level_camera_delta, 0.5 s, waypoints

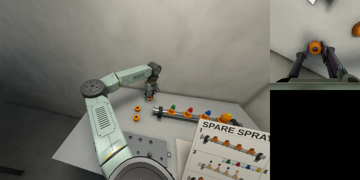R 116 505 506, 0 100 -1, -92 0 -39, 38. Base. Camera 533, 0 65 76, 100 0 0

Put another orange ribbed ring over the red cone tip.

R501477499500497500490 B500500500
